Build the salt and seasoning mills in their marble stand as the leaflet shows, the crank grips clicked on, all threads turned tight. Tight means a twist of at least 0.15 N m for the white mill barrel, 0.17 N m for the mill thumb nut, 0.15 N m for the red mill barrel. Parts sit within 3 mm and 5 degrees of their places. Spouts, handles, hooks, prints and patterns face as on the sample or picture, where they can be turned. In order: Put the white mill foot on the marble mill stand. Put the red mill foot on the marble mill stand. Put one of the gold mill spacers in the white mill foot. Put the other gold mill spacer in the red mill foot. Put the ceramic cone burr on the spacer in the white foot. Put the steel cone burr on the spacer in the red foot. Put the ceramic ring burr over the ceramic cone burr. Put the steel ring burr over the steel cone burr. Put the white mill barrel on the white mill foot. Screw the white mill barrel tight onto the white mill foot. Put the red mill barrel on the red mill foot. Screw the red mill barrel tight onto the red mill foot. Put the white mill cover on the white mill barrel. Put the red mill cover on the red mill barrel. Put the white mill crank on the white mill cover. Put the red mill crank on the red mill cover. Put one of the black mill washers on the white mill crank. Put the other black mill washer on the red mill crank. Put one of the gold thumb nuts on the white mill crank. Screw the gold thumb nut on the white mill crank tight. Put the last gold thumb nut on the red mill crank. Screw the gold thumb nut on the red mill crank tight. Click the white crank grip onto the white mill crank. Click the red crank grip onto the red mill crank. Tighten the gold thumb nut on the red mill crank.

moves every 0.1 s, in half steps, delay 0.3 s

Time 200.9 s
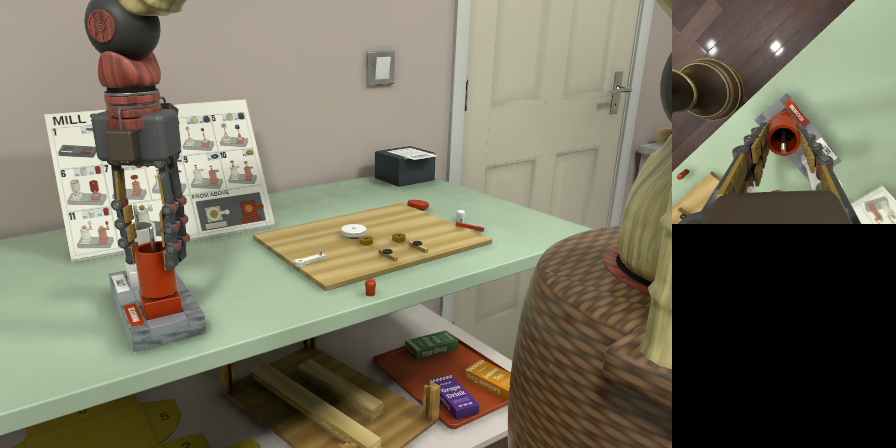C520 R435571424500600500411500545046e519440402

R504496499500618500500
R504496499502620500500
R504496499500620500500
R504496499500618500500
R504496499500618500500
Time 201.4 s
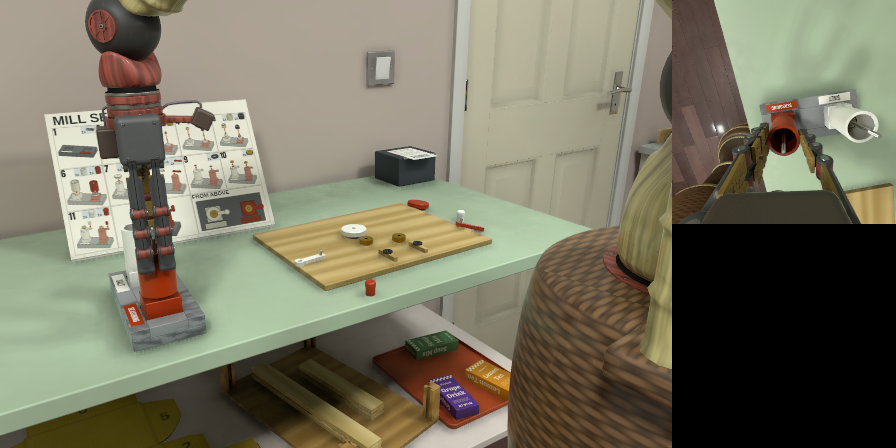C520 R435571424500600500483500599046e519440402

R504496499500618500500
R502496498500620500500
R502496498500620500500
R502496498500618498500
R502496498500618500500
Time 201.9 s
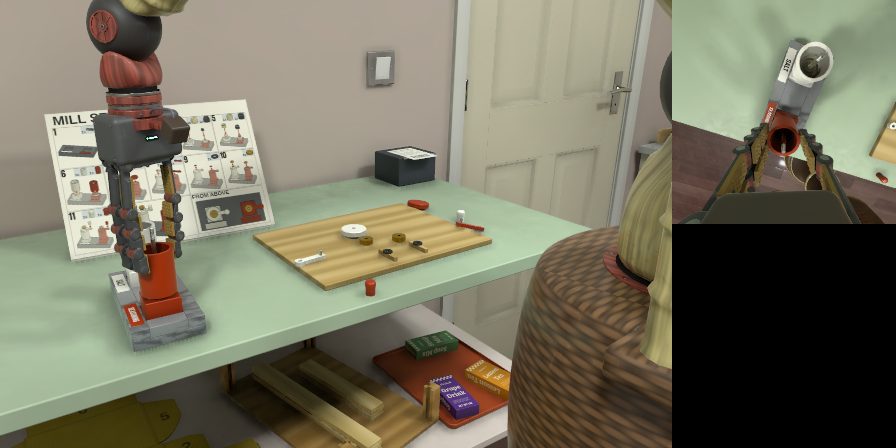C520 R435571424500600500583500555046e519440402

R502496498500618500500
R502496498502620500500
R502496498500620500500
R502496498500618500500
R502496498500618500500
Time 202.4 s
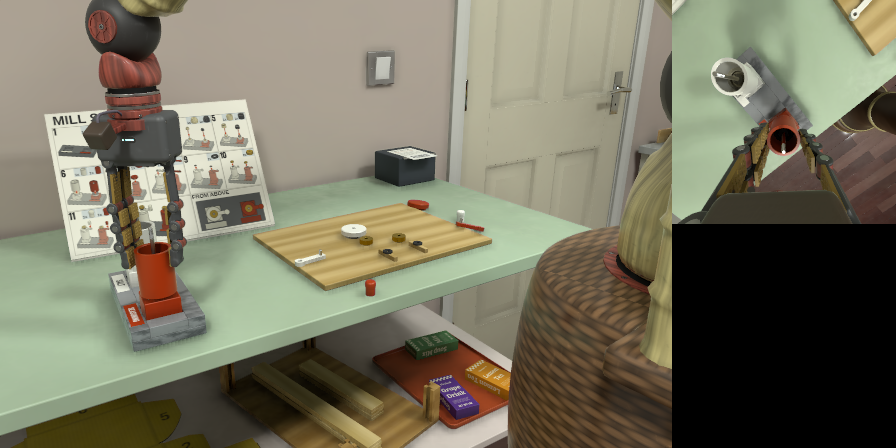C520 R435571423500600500594500466046e519440402

R502496498500618500500
R502496500500620500500
R502496500500594500500
R502496500500550500500
hold
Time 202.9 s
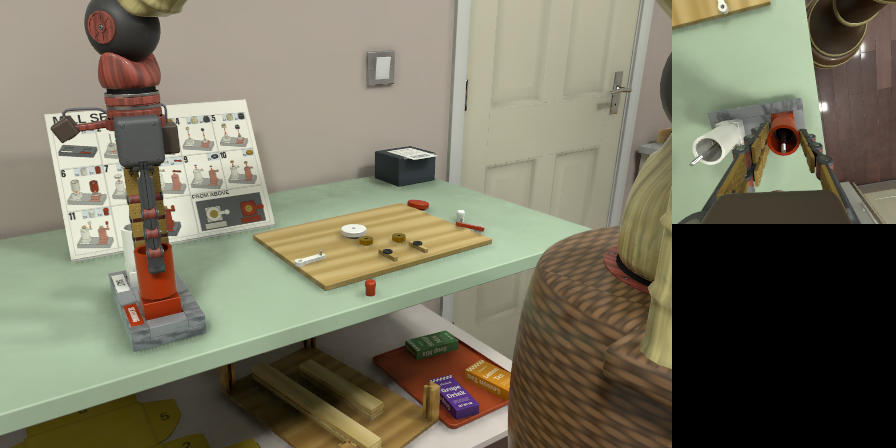C520 R435571423500600500508500400046e518440402

hold
hold
R502496498500500500511
hold
hold
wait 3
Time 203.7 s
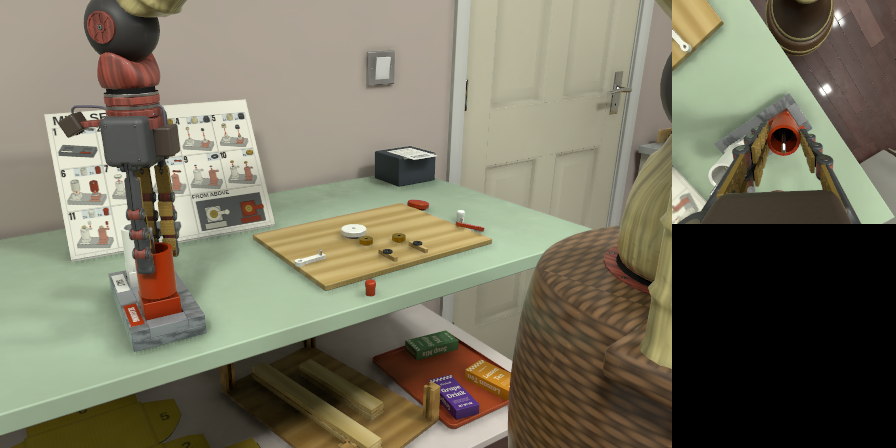C520 R435571423500600500495500400046e518440402

hold
R504496501
R504496501500474500500
R504496501500430500500
R502496498500396500500
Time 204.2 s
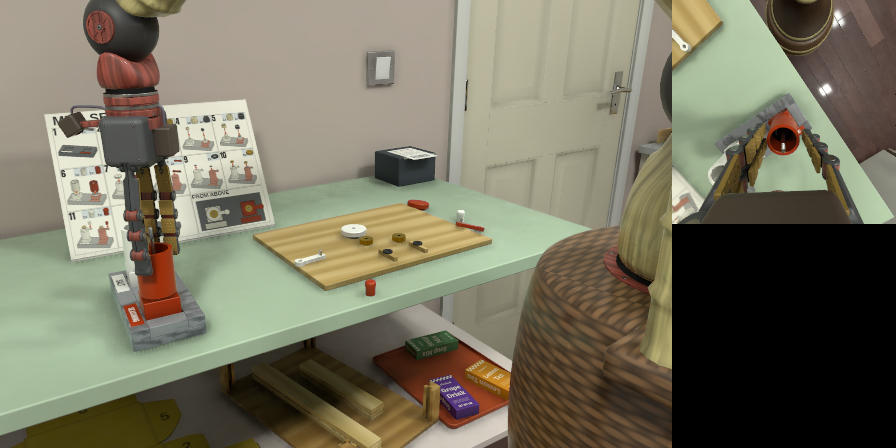C520 R435571423500600500495500400058e518440402

R502496498500384500500
R502496498500382502500
R504496501500380502500
R504496501500380500500
R504496501500382500500
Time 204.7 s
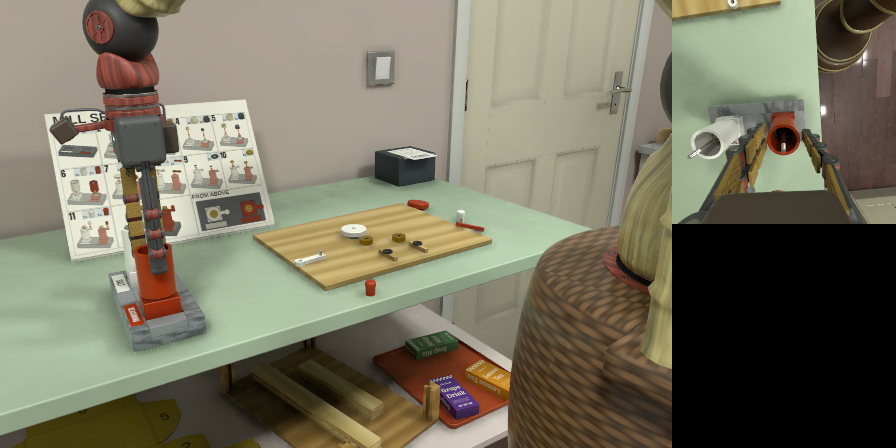C520 R435571423501600500562500422058e518440402

R502496498498382500500
R504496499498382500500
R504496499500382500500
R504496501500382500500
R504496501500380500500
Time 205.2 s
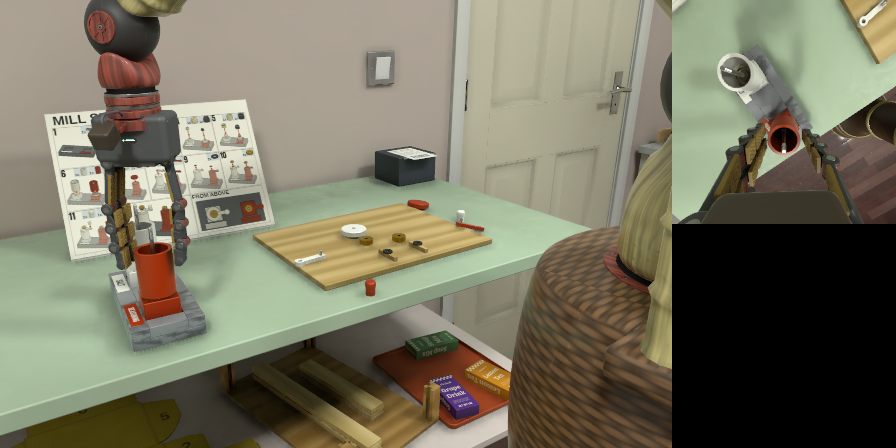C520 R435571423500600500599500515058e518440402

R502496500500380502500
R502496498500382502500
R504496499500382500500
R504498499500382500500
R502496500500382500500
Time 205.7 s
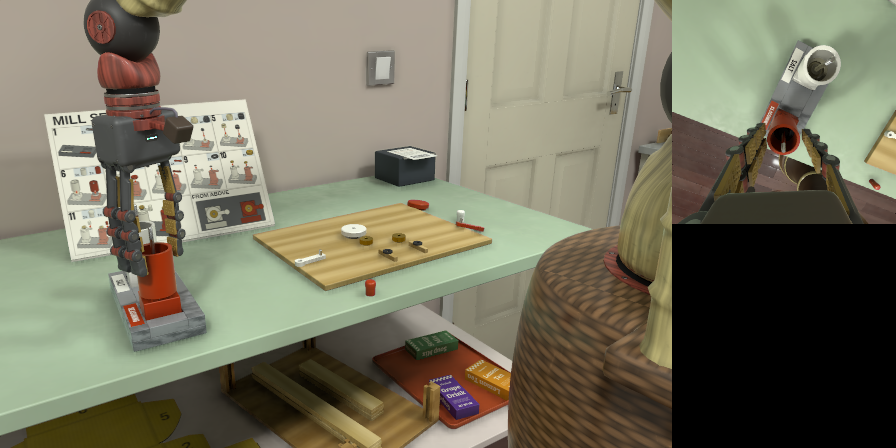C520 R435571423500600500527500596058e519440402

R502496500500382500500
R504496501500380500500
R504496499498380500500
R504496499498382502500
R502496498500382502500
